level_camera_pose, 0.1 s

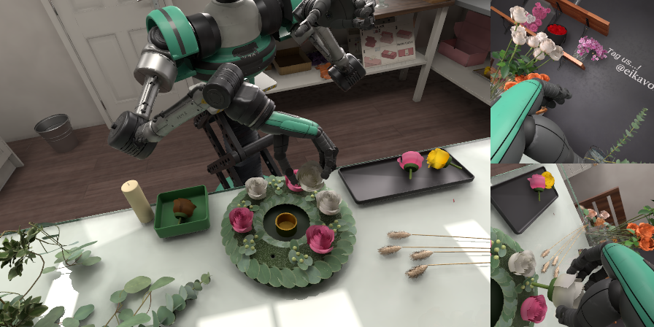R 68 388 397, 17 89 -43, 97 -7 23, 42, tips 15 20 124, 21 78 125, 4 77 125, -13 70 122, -27 72 109. L 132 173 568, -41 9 -91, -83 37 41, 96, tips 15 12 123, 21 -106 124, 4 -106 125, -13 -107 122, -28 -104 102. Camera 1428, -8 66 75, 99 13 0
R517597349517589457597493523042t500500500i500500500m500500500r500500500l500500500 L533543392459509409417537541096t500500500i500500500m500500500r500500500l500500500

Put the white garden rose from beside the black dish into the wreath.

R509597343520580444596495527028t505535488i499476494m500486496
